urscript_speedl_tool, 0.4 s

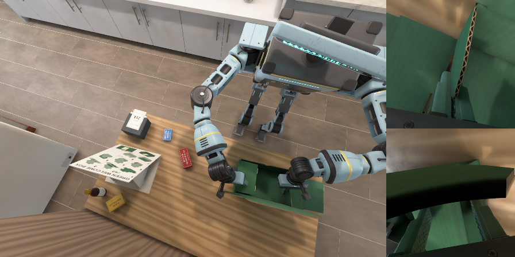R 157 886 53, 50 85 -16, -83 52 18, 53. L 382 946 11, -2 91 -42, -100 1 7, 2. Base. Camera 1771, -7 94 35, 100 7 0

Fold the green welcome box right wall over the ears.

speedl(in_tool([-0.002, -0.003, 0.005, -0.10, 0.02, -0.02]), a=5) # right
rq_move(134) # right
speedl(in_tool([0.000, 0.000, 0.000, 0.00, 0.00, 0.00]), a=5) # left
rq_move(255) # left
set_base([0.000, 0.000, 0.000])
